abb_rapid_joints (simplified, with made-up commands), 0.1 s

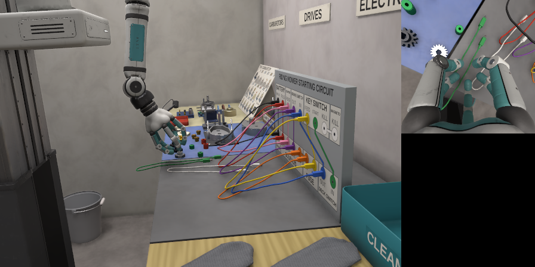R joints -58 72 122 42 -39 127, 340 252 67, 50 1 -87, -27 -95 -16, 38, tips 0 -27 147, 26 -9 147, 16 22 147, -16 22 147, -26 -9 146. Torso joints 946. Base. Camera 375 -941 416, 4 97 -25, 100 -6 -6
MoveAbsJ [-58.1,71.6,121.7,42.2,-38.7,127.0], v10, fine, tool0;
g_MoveTo 38.0;
Set_thumb [0.0,-27.1,146.6];
Set_index [25.9,-8.6,146.5];
Set_middle [15.6,21.7,146.6];
Set_ring [-16.2,21.9,146.9];
Set_little [-25.8,-8.6,146.4];
Set_torso [946.2];
Set_base [0.0,0.0,0.0];

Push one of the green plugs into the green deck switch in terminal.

MoveAbsJ [-57.6,70.9,122.0,42.3,-38.5,126.3], v80, fine, tool0;
g_MoveTo 37.9;
Set_thumb [0.0,-27.0,146.2];
Set_index [26.1,-8.7,146.8];
Set_middle [15.7,22.0,146.7];
Set_ring [-15.9,21.8,146.9];
Set_little [-26.6,-8.2,146.4];
Set_base [0.2,0.0,0.0];
